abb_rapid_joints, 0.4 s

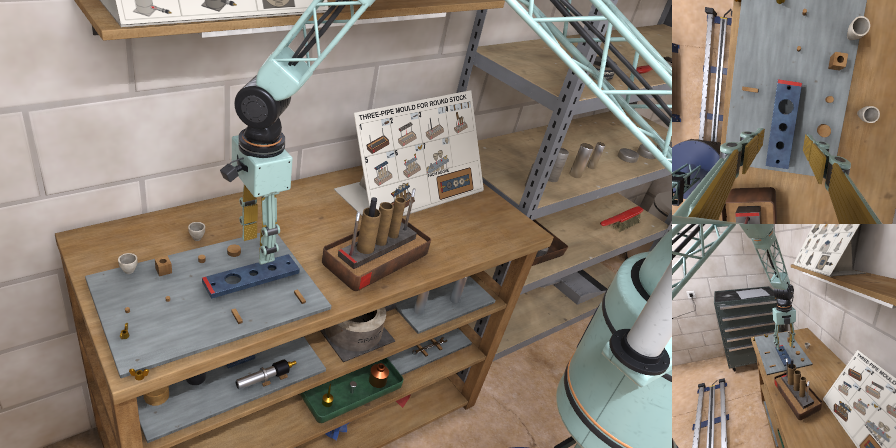R joints -42 52 96 -1 33 -47, 644 551 119, 0 -1 -100, 100 -1 0, 76. Torso joints 235. Camera -273 1015 947, 65 -47 -59, -51 -85 11
MoveAbsJ [-42.0,51.7,96.0,-0.6,32.7,-47.0], vmax, fine, tool0;
g_MoveTo 76.1;
Set_torso [235.5];

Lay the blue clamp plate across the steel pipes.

MoveAbsJ [-42.6,54.2,95.4,-0.7,30.4,-46.2], vmax, fine, tool0;
